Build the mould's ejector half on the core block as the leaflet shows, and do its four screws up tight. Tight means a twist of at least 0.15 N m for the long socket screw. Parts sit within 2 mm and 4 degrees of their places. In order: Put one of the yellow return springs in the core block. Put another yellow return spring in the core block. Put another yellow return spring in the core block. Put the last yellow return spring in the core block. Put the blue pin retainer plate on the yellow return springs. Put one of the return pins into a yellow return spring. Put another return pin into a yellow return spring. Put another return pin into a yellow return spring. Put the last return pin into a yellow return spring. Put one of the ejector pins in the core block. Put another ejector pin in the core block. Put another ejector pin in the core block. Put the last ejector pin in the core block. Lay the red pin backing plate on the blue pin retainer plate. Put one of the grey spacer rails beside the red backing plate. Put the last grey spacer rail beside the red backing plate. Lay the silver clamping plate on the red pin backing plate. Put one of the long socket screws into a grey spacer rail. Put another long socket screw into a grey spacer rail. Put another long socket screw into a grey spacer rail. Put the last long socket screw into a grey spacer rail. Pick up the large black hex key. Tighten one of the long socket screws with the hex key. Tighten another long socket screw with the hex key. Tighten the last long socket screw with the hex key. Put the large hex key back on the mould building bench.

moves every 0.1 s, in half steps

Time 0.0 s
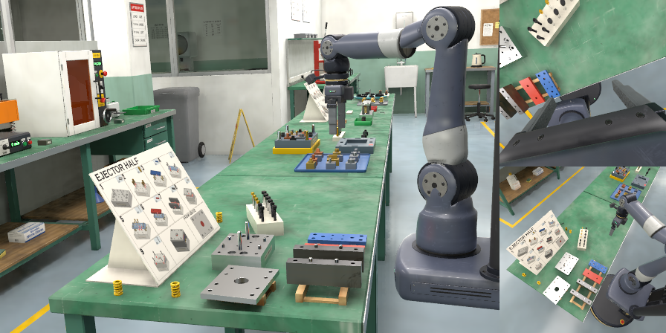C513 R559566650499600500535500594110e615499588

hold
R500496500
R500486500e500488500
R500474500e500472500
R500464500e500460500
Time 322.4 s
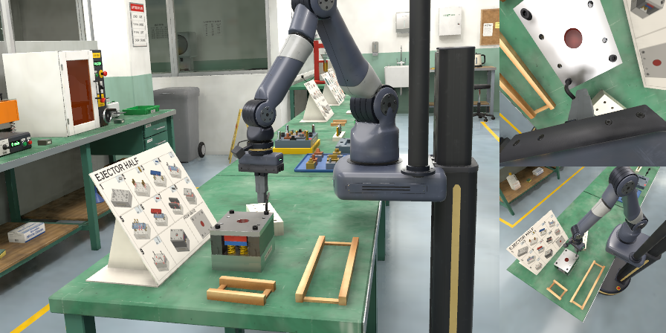C513 R503605610499600499410500544000e544477637

R527498508
hold
hold
R518500508503500495500
hold
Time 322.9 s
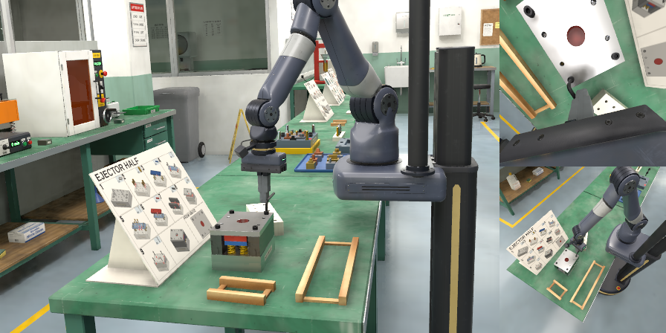C513 R504605609498600498410499544000e545476637

R514496509
R504484509
R494470508503500497522
R495468503509498510500
R498476500514496523500
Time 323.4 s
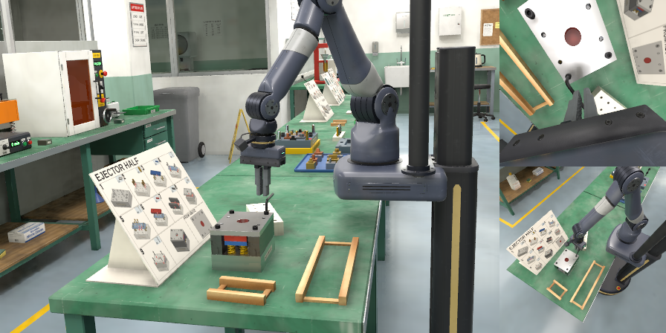C513 R504600611493600503410493543012e548474639

R504486501515496529500
R509490502514496534500
R511494502514494534500
R513494501514494534500
R513494501514494534500
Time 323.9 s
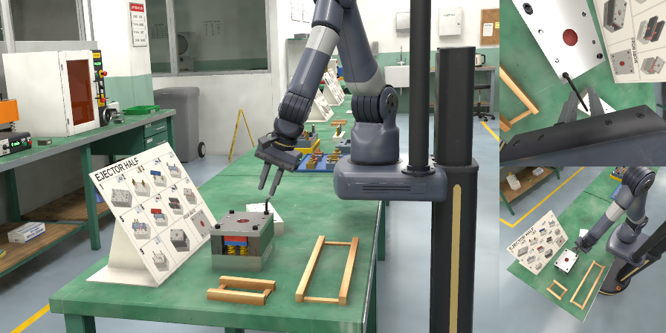C513 R505598611466593514414463536022e557472634

R513494501514496534500
R513494501514496536500
R514494499513494536500
R514494499513494536500
R513494501513496536500
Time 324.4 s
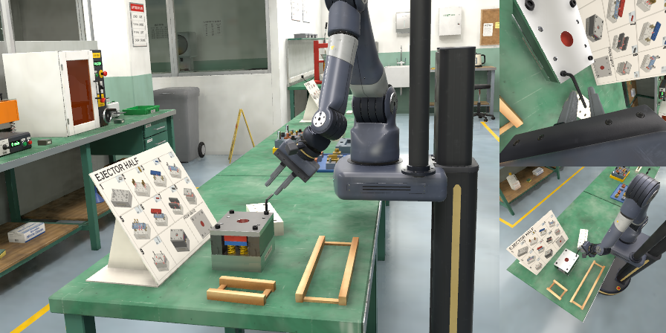C513 R509596610434571523433430524022e562475624

R511494502512496534500
R508496500512494534500
R506498501511494537500
R506502501511494537500
R504504501510494535500
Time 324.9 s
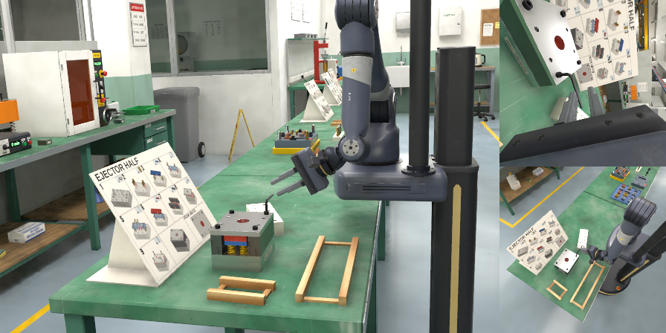C513 R512596610413543525459410513022e565486607

R502506501510496535500
R500508502511496537500
R498510500511494537500
R498510500510494535500
R499512502508496533500
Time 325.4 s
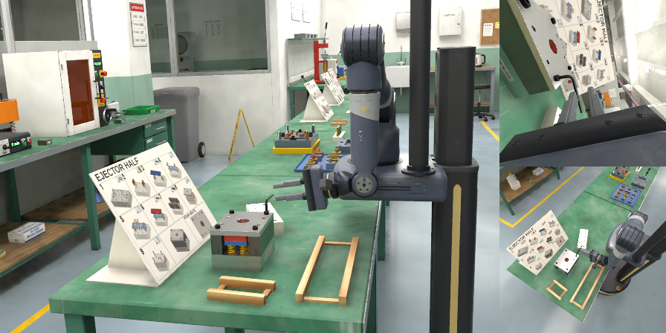C513 R511599610403510524491400502022e566507590

R500516502505496523500
R500520502503498514500
R501512504
hold
R500500502
